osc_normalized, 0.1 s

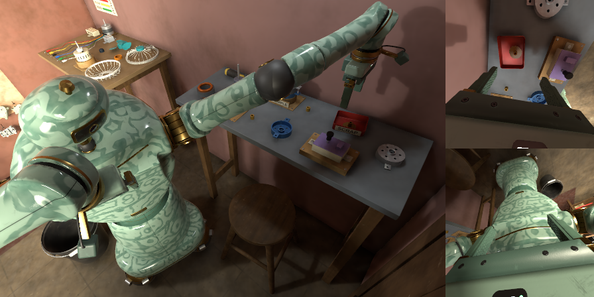R 367 3 202, -52 0 -86, -1 -100 0, 110. L 372 726 139, 1 1 -100, 31 -95 0, 90. Base. Camera 738 112 610, -62 28 -73, 50 86 -10

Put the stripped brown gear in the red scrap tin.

[0.000, 0.000, 0.000, 0.000, 0.000, 0.000, -1.00, -0.004, -0.010, 0.022, 0.000, 0.000, 0.000, -0.64, 0.000, 0.000, 0.000]
